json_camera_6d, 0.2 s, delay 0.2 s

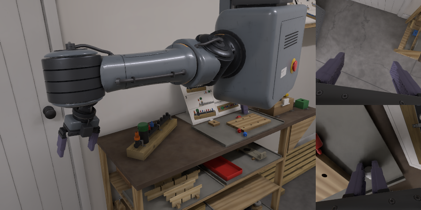R 561 41 1696, 25 89 38, -15 -35 92, 17. L -264 142 852, -29 86 41, 74 -7 67, 94. Base. Camera 692, -5 -93 -36
{"right": {"position": [0.561, 0.041, 1.696], "rotation": [-0.955, 0.292, -0.048, -0.154, -0.353, 0.923], "gripper": 0.017}, "left": {"position": [-0.264, 0.142, 0.852], "rotation": [-0.607, -0.498, 0.619, 0.739, -0.070, 0.670], "gripper": 0.094}, "base": [0.000, 0.000, 0.000]}

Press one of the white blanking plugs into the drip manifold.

{"right": {"position": [0.561, 0.032, 1.693], "rotation": [-0.955, 0.292, -0.048, -0.154, -0.352, 0.923], "gripper": 0.008}, "left": {"position": [-0.264, 0.142, 0.852], "rotation": [-0.607, -0.498, 0.619, 0.739, -0.070, 0.670], "gripper": 0.094}, "base": [0.000, 0.000, 0.000]}
